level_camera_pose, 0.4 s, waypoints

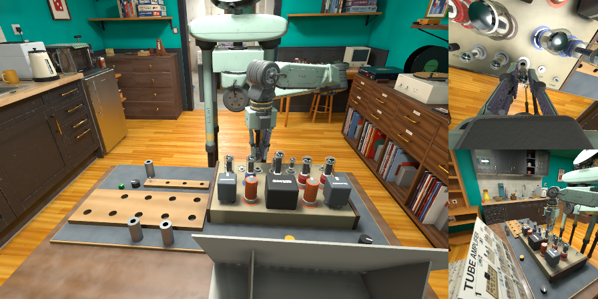R 103 375 663, 0 100 0, -98 0 -18, 19. Base. Camera 514, -1 48 88, 100 2 0
R526594416500600500402500482019 B500500500

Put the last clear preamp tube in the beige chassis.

R526599416500600500402500483000 B500499500
